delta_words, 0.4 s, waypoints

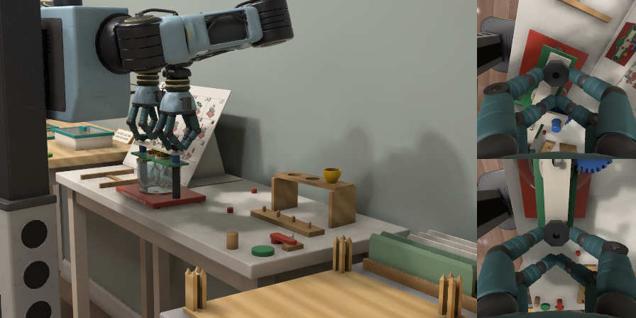R -146 275 1694, 1 100 2, 83 -2 56, 23, tips 19 -20 131, 19 20 131, -19 5 126, -19 -6 127. L -243 274 1858, -2 100 -1, 58 2 81, 24, tips 18 19 130, 19 -20 131, -19 -6 126, -19 6 126. Base. Camera 430, 0 18 98, 100 0 0

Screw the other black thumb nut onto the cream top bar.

R left 18 near 2 cw 56 close 14t500515495i500474489m500490495r500510494 L left 16 near 8 cw 55 close 15t500485495i500524490m500509495r500491495 B500500500
